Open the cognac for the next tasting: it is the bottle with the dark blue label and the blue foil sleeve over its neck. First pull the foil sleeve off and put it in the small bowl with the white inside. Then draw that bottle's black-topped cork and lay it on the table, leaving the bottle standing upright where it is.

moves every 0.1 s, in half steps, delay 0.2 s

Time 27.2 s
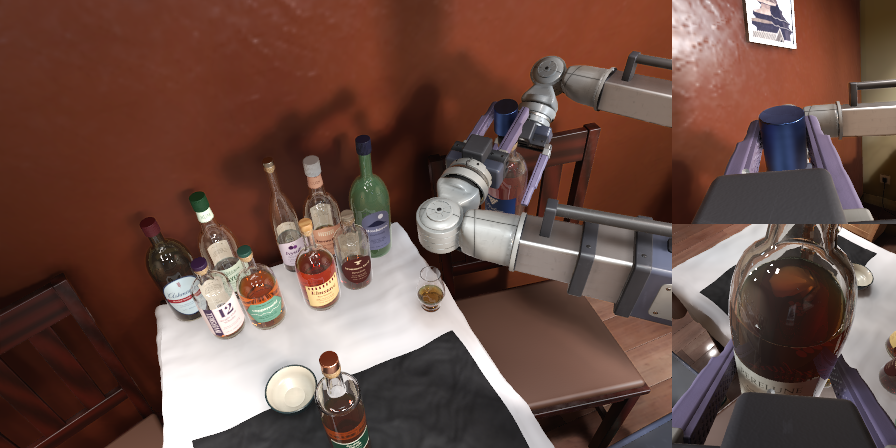C542 R557652427454563437419500559071e604613449 L551601420557481580582500442035e538613358

L430524503489468505500
R504496501498500501500 L429528514487464506500
R504494499 L429528516487464506500
L428528512487464506500
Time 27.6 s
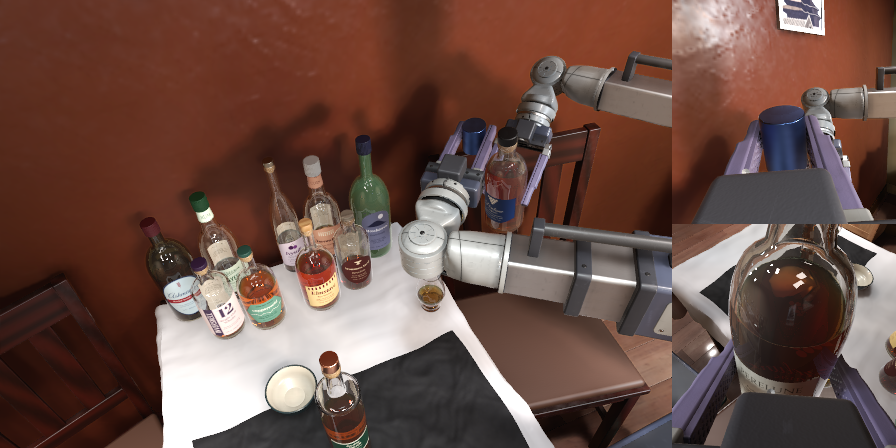C542 R557652427454562437419500559071e604613449 L536606417541488591591499459035e534613352

R501494497499500503500 L427528508487464504500
R501492497 L426528504486464502500
R501492497496500501500 L427528502486466502500
R502492499 L428528497485464500500
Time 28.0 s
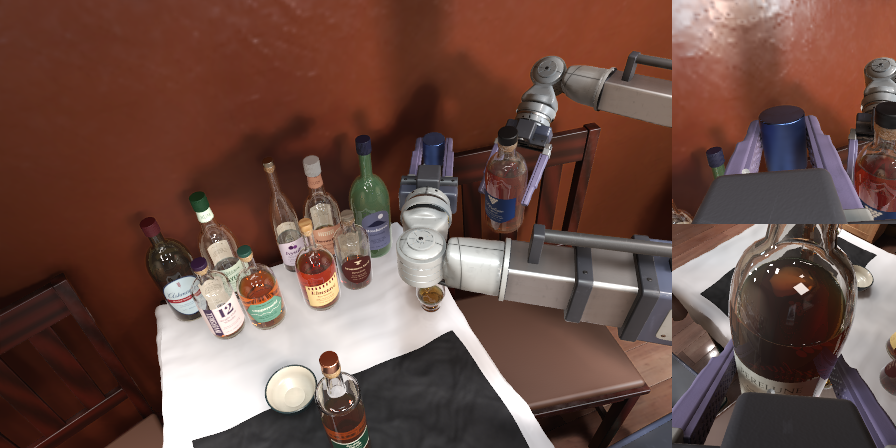C542 R557652426454562436419500559071e604613449 L519612420516498599599500484035e533613350

R502492499499500503500 L426528491485464500500
R504492499499500503500 L427528487485464500500
R503492497 L428526483487464498500
R501492497496500501500 L430526478487464498500
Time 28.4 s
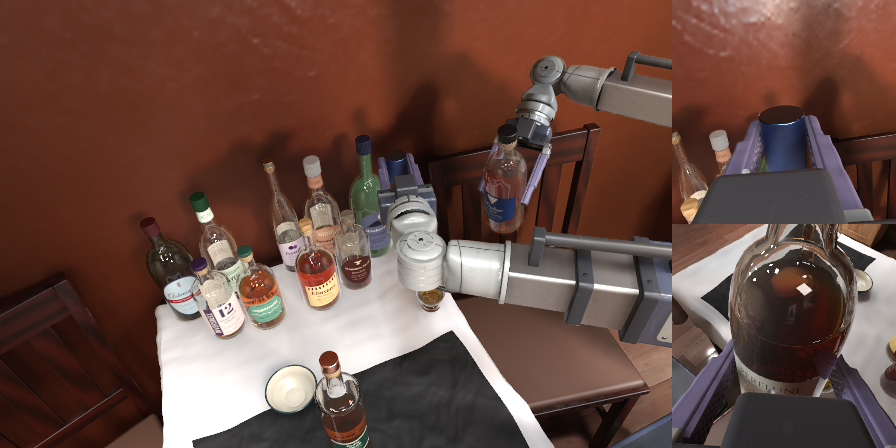C542 R556651426453560435419500559071e604613449 L503619419490509599599500510035e533613349

R501492497 L431526473486464496500
R502492499499500503500 L432526471488464495500
R502492499499500503500 L434526468488466495500
R502492499499500503500 L435526466487466493500
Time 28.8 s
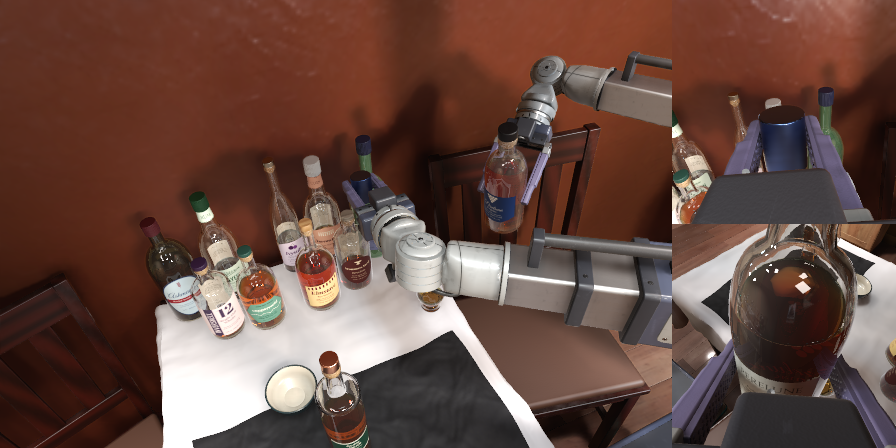C542 R556650425453559434419501559071e604613449 L489625415468518593594500533035e533613349

R501492497497500503500 L437526465487464493500
R503492497 L438526463487464493500
R504492499 L441526460489464491500
R502492499 L443524457491464490500
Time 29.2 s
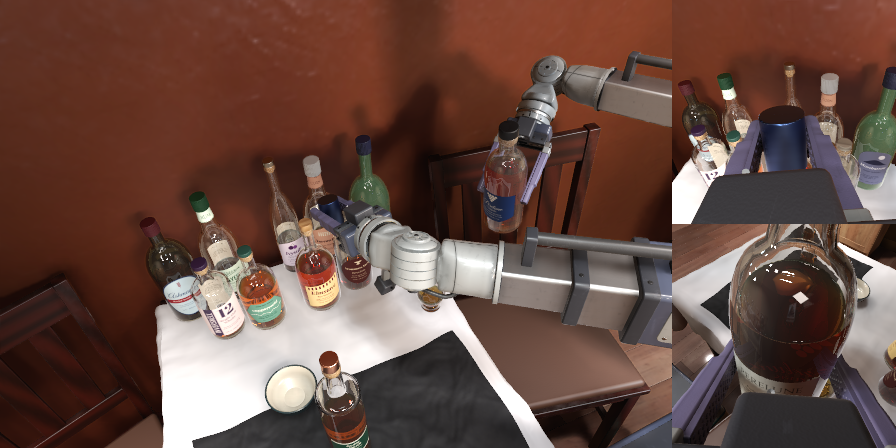C542 R556649425452557434419500559071e604613449 L472632406444529577581500559035e531613351

R501492497498500501500 L447524458491464490500
R501492497497500503500 L451524457491464490500
R502492499 L453524458493464490500
R502492499 L456522459493466490500
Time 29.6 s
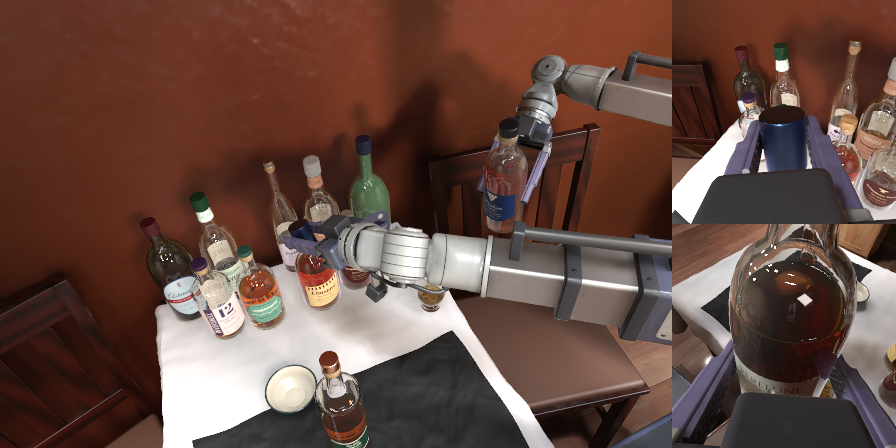C542 R555648424452557433419500559071e604613449 L459638397428539557562500578035e528613354

R501492497498500501500 L457522457492464488500
R503492497496500501500 L464522457494464487500
R504490499 L469522459496464487500
R502492499499500503500 L472520463496464489500
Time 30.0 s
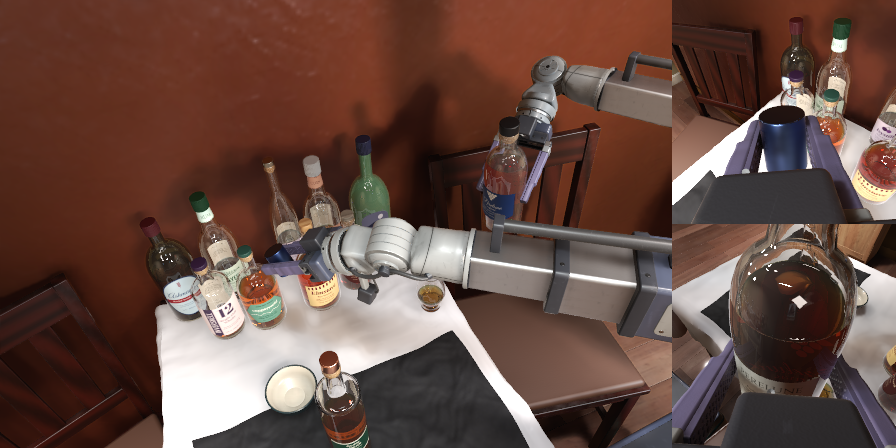C542 R555648424451555432419500559071e604613449 L449643388419547535540500592035e522613358

R502492499499500503500 L474518464496464489500
R501492497 L479520467498464488500
R504492499499500503500 L484520469498464488500
R504490499497500503500 L490518474498466488500
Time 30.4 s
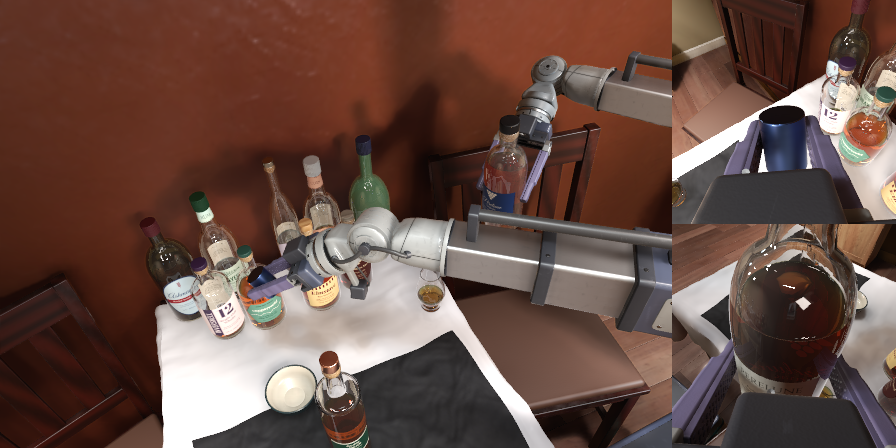C542 R555647424450554432419500559071e604613449 L442648380418556512515500599035e516613364

R502490499 L493516479501468489500
L497512484501472489500
R502494499 L499510490501476491500
R504494499 L502506493500482494500
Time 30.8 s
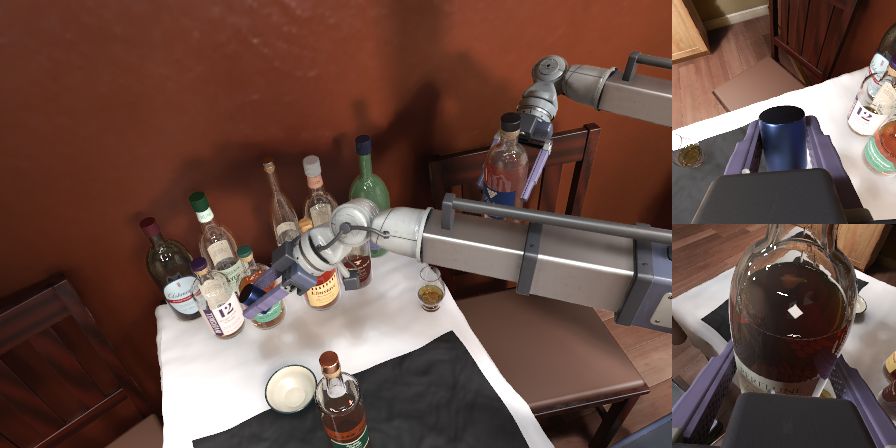C542 R555646423450552431419500559071e604613449 L439653375423563492490500599035e511613371

R504494499498500501500 L503502495501488496500
R504494499
hold
L504496499
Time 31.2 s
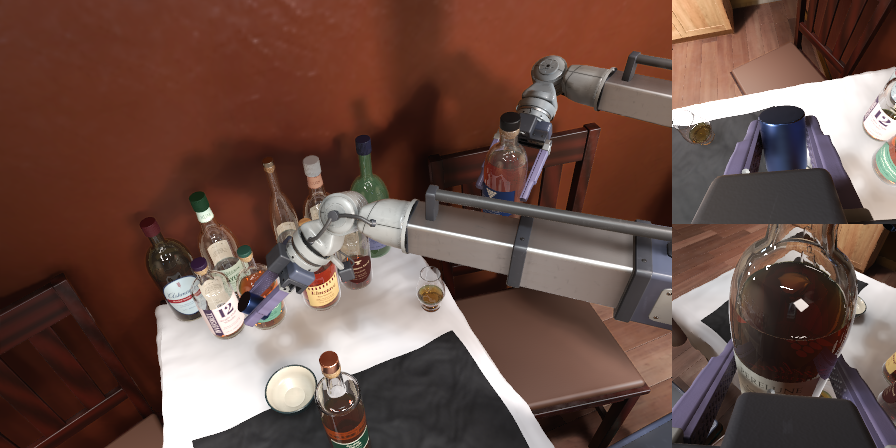C542 R554646423450552431419500559071e604613449 L439655374427566484478500598035e508613374

hold
hold
hold
hold
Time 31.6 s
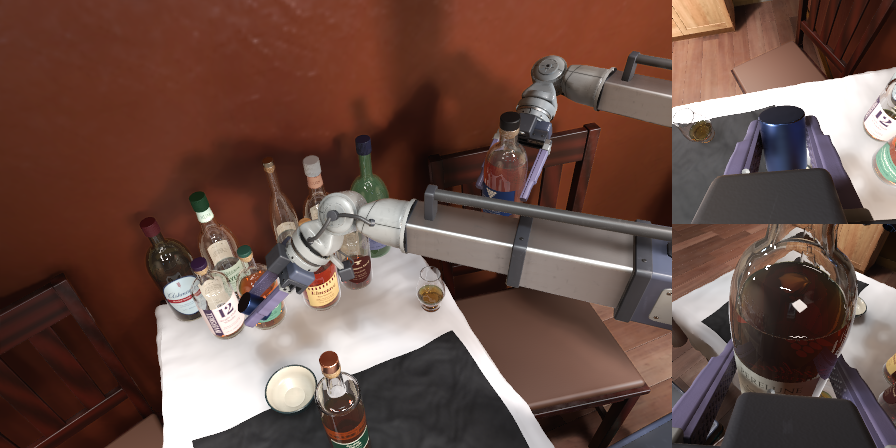C542 R554646423450552430419500559071e604613449 L439655374427566484478500598035e508613374

hold
hold
R504498501 L502498499
R504504501e502508499 L502504499e499508503
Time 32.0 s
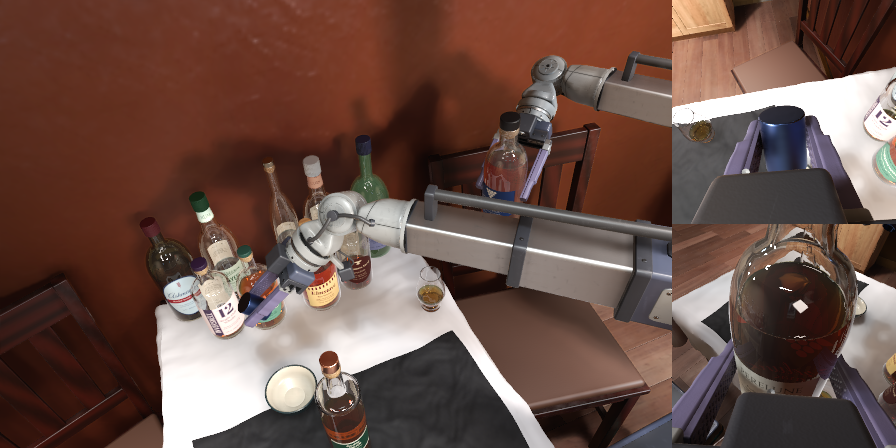C542 R554646423450552430419500559071e604613449 L439655374427566484478500598035e508613374

R504514501e503520501 L504516499e501520502
R504526501e503532501 L504526499e501532502
R502536499e502538499 L502534499e499538503
R502544499e501542497 L502544499e496542501
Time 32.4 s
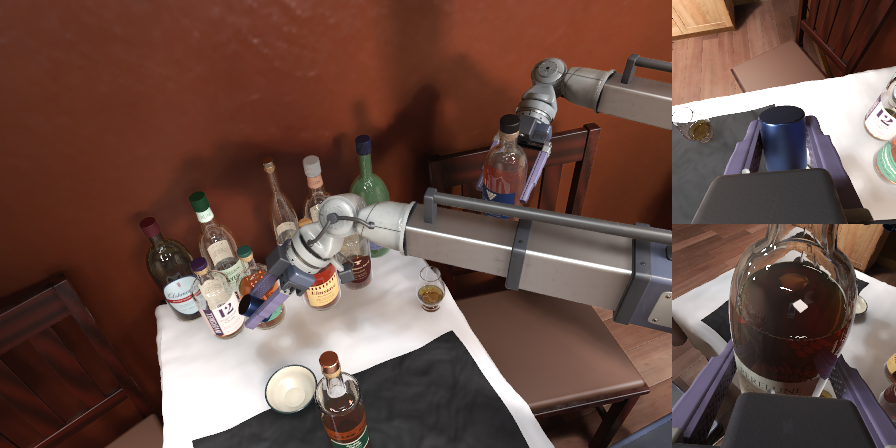C542 R555648423450551430419500559071e604617449 L439658374427566484478500598035e508617374

R504550501e501544497 L502552499e494544502
R504552501e501544497 L504552499e494544502
R504550499e501544497 L504550501e496544501
R504544499e502544499 L504546501e499544503
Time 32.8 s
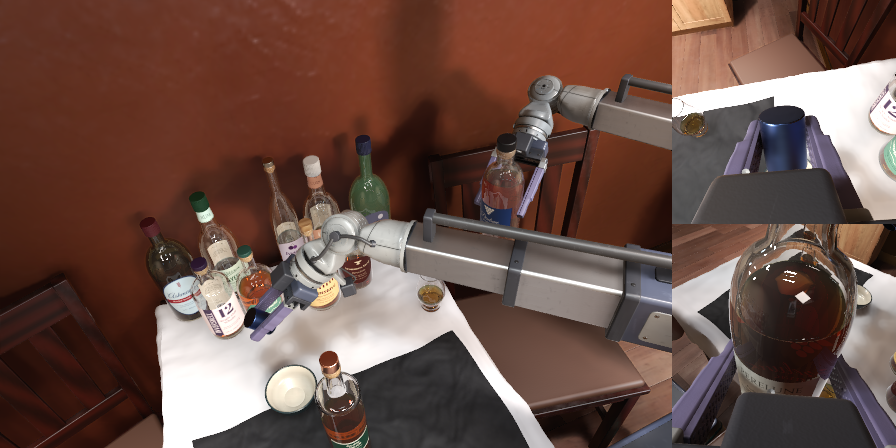C542 R555659423450553431419500559071e604627449 L439668374428567484478500598035e507627373

R504546501e502544499 L502548499e499544503
R504546501e502544499 L502546499e498544501
R503546501e502544499 L502546499e498544501
R503544501e502544499 L504544499e499544503
